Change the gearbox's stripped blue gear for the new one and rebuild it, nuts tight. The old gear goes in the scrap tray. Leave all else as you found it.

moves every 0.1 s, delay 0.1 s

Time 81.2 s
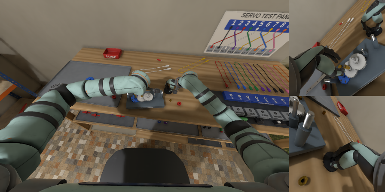C556 R543635357500600500453500588011t512528605i520552606m505551605e595601276 L497612336500600500505500400026t513480604i520441605m506442605e424576302 E501548

L499498499
hold
hold
R500498499t502509497i499495498m500496498 L500502499
Rt501503499i500498499m500499499 L500506499
Rt500499500i500501500m500501500 L500510499
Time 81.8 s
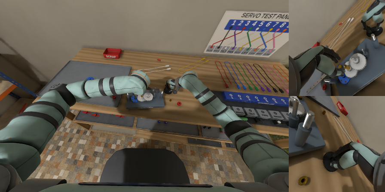C556 R543635357500600500453500588011t512528605i520552605m505551605e596601276 L496613336500600500505500400026t513480604i520441605m506442605e424577302 E501548

R499497499t500499500i500501500m500501500 L500513498
R499491499t500498500i500502500m500502500 L500514498
R500486499t500498500i500503500m500503500 L500514499t499498500i500502500m500503500
R500484499t500494500i500506500m500506500 L499510499t499496500i500504500m500505500
R499484499t500492499i500507500m500508500 L499505499
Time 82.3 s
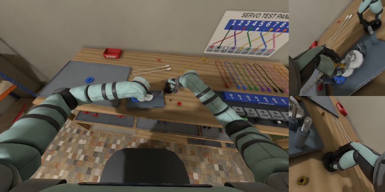C556 R543631357500600500453500588017t512525605i521555606m505554605e596599277 L497621336500600500505500400024t513480604i520442605m506443605e424581300 E501548

R499490499m500505501 L499502499t500497500i500504500m500505500
Ri499502500 Lt500497500i500504500m500505500
Rm500501500 Li500504500m500505500
R500498499 Lt500497500i500504500m500505500
Lt500497500i500504500m500501499
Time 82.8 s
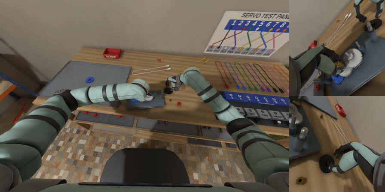C556 R543628357500600500453500588030t512518604i520561606m505560606e597598278 L496622336500600500505500400013t513475604i520448605m506450606e424582300 E501548

Rt501500501 Lt500497500i500504500m500500499
Lt500496500i500505500
Li499505500
Lt500499500i499501500
Lt501496499i499502499m499503499
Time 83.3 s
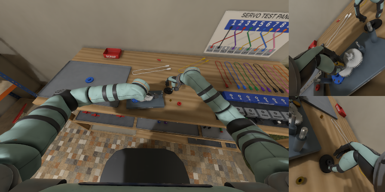C556 R543628357500600500453500588030t513518605i520560606m505561605e597598278 L496622336500600500505500400008t512472604i521452606m506449605e424582300 E501548

L500498499t501494498i499503498m499505498
L500494499e500494503
R499497499 L499487498t501493498i499504499
R496489497500501500500 L499479498i499504499m500504499
R491479494500503500500 L499474500
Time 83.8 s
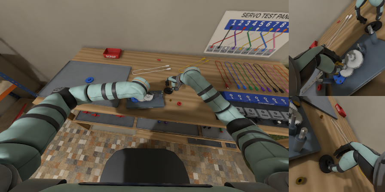C556 R542627356500600500453500588030t513518605i520560606m505561605e597598278 L496618336500600500505500400007t513471604i520452606m505451605e423578301 E501548

R485466491500505500500 L494472503500501500500i499505498
R479458488500507500500 L487474508500503500500t500493498
R472463484500509500500 L476482518500507500500
R465474481500511500500 L465492527500510500500t500492498m500504498
R458487478499514500500e469505514 L461503530500510500500m500505498
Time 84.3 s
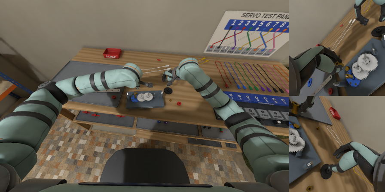C556 R530609349499600501467499595030t513518605i520560606m505561605e592594285 L487607344500600500495500400006t512471604i520453605m505451605e413572300 E501548

R454496475499515500500 L461512530500510500500t501490497
R454502475500515500500 L462519529500511500500
R459505477500514500500 L462523528501511500500
R473507483500510500500 L463525528501510499500
R486507491500505500500 L464525528500510499500
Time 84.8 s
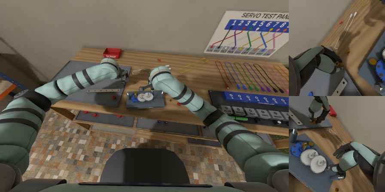C556 R509611338500600500493500600030t513518605i520560606m505561605e573600288 L466619361500600499475499403006t512471604i520453605m505451605e402575292 E501548

R495504496 L467525527501509500500
L471525523501508500500
R501499499500500500500 L481522515501506500500
L491519506
L498513501
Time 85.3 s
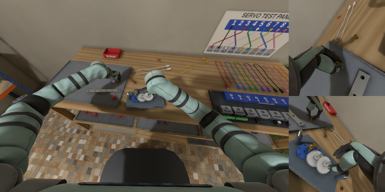C556 R507612337500600500494500600030t513518605i520560606m505561605e571600288 L452632372500600500463500407006t512471604i520453605m505451605e401579290 E501548

L501506499
hold
hold
hold
hold
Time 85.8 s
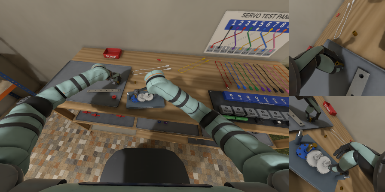C556 R507612337500600500494500600030t513518605i520560606m505561605e571600288 L452634372500600500463500407006t512471604i520453605m505451605e402580290 E501548

hold
L502498499
hold
hold
hold
R501503499 Lt501495499i499502500m500503499
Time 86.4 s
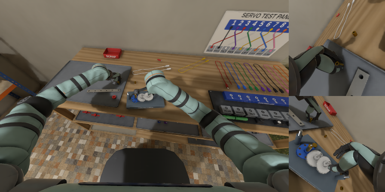C556 R507612337500600500494500600030t513518605i520560606m505561605e571600288 L453634372500600500463500407006t512471604i520453605m505451605e402580290 E501548

R501508499 L500497499t500501500i500501500m500501500
R500513499 Li500499500m500499500
R500516499 L501497499t500501500i500498500m500498500
R501517498 L501494499t500501500i500497500m500497500
R501516498t500504500i500497500m500497500 L501489498t500502500i500497500m500497500
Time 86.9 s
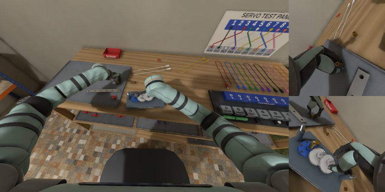C556 R507621337500600500494500600030t513518605i520560606m505561605e573602285 L453633372500600500464500407010t512473604i520451606m505449606e401579290 E501548

R501512499t500507500i500494500m500495500 L501484498t500508500i500491500m500492500
R501507499 L500480499t501507500
Rt500506500i500494500m500495500 L500483499m500495500
R500500499t500506500i500494500m500495500 L501488499
Rt500506500i500494500m500495500
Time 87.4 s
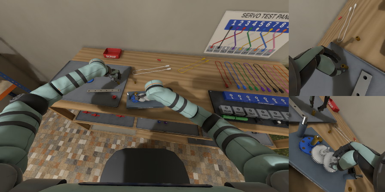C556 R507624337500600500494500600016t513525605i520554606m505554605e574603285 L453625372500600500463500407025t513480604i520442606m505441606e400576291 E501548

Rt500507499i500497499m500495500
Rt500502499i500499499m500495500 L501498499
Rt500507498i500496499m500499499
Rt501511496i499494498m500498498
Rt501515496i499492498m500496498
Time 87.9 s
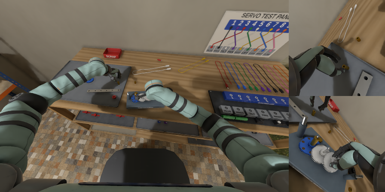C556 R507624337500600500494500600013t513526605i520552606m505552605e574603285 L453625372500600500463500407026t513480604i520442606m505441606e400575291 E501548

Rt501514496
Rm500495498
R501499499
R501495499
R501488499 L501498498
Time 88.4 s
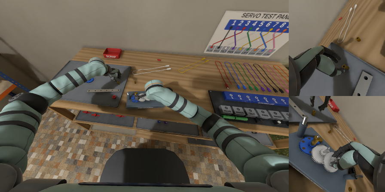C556 R507624337500600500494500600011t513528605i521551606m505552605e574603285 L453625372500600500463500407026t513480604i520442606m505441606e400575291 E501548

R500479499 L505495494500499500500
R501473499e495492508 L510490488500497500500
R502471501e496490510 L518484480500493500500
R505472504500498500500 L526480473500491500500
R514477515500494500500t501511497i499494498m500496498 L531478469500490500500
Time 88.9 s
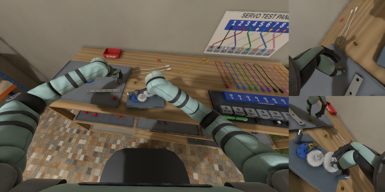C556 R508611338500600500493500600011t513528605i521551606m505552605e572600288 L460619364500600500472501404026t513480604i520442606m505441606e399574290 E501548

R523485527500491500500t501509497i499495498 L532476467499489500500
R528496535500489500500 L533477466499488500500
R531506538500488500500t502510497 L534480465499488501500
R531516537501488500500t502512496i498494498 L534487464499489501500
R529524535501489501500t502513496m500495498 L532493465500489500500
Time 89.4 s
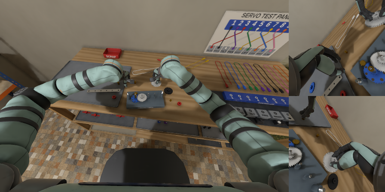C556 R522612357500600499472501596011t513527605i521551605m505552605e583592291 L478609345500600500494500400026t513480604i520442606m505441606e406573296 E501548

R528528534501489501500 L527500471500490500500
R528529533501489500500 L521505478499493501500
R525529530501490500500i499493498 L512507487499496501500
R521529525501492500500 L504507494
R513525515501495500500
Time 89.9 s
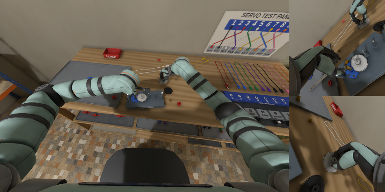C556 R536628375500600499455501589011t513528605i520551605m505552605e584590292 L487612336499600500506500400026t513480604i520442606m505441606e414575299 E501548

R505520506
R501513501
R500507498t502510497i498494498m500496498
Rt501509498i498495499m500496499
L500499499
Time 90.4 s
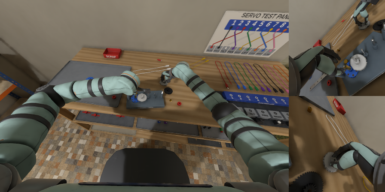C556 R537635376500600500453500588011t513527605i520551606m505552605e583592291 L487612336500600500506500400026t513480604i520442606m505441606e415575299 E501548

hold
R499499499i499494498
hold
hold
hold
hold
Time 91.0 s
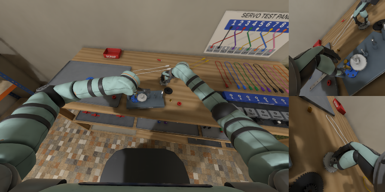C556 R537635377500600500453500588011t513528605i520551606m505552605e583592291 L487612336500600500506500400026t513480604i520442606m505441606e415575299 E501548

Rt502511497m500495498
Rt502512496i499494498
Rt502513496i499493498 L499499499
hold
Rt502511497i499494498
Rt502512496i499493497 L500498499
Rt501506498i499497499m500497499 L500500499
R500498499t499500500i499500500m500499500 L500504499
Rt500499500i500501500m500501500 L500509499
Rt500499500i500502500m500502500 L500514499
R500494499t500498500i500502500m500503500 L500516499
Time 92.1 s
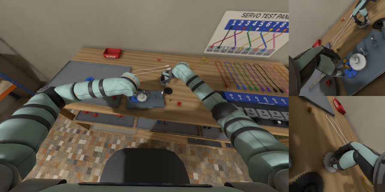C556 R537635376500600500453500588014t513526605i520552606m505553606e583592291 L487616336500600500506500400026t513480604i520442606m505441606e415578298 E501548

R500488499t500498500i500503500m500503500 L500516499
R500484499t500492500i500508500m500508500 L500513499t500494500i500506500m500506500
R500483498m500506500 L499509499
R500487499 L499504499i500506500m500506500
R500493499 Lt500496500i500506500m500506500
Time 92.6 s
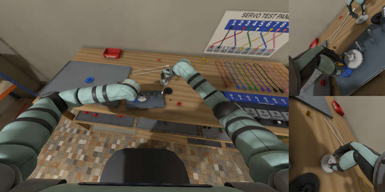C556 R537629376500600500453500588028t513519605i521560606m505560605e584590292 L487623336500600500506500400017t513476605i520447606m505446606e415582296 E501548

Ri499500500 L500499499t500496500i500506500m500506500
Rt500500499 Lt500496500i500506500m500506500
Lt500496500i500507499m500501499
Lt500498499i499502499m500503498
Lt500494498i499503499m500504498
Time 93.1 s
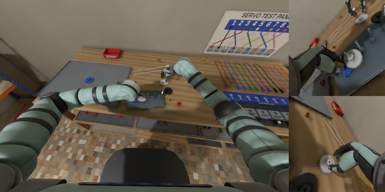C556 R537628376500600500453500588030t513518604i520561606m505561606e584590292 L487624336500600500506500400008t513472605i521453606m505451606e415582296 E501548

Lt501492497i498503498m500506498
hold
hold
L500494498t500494498m499505498
R499498498 L500489498e499493503
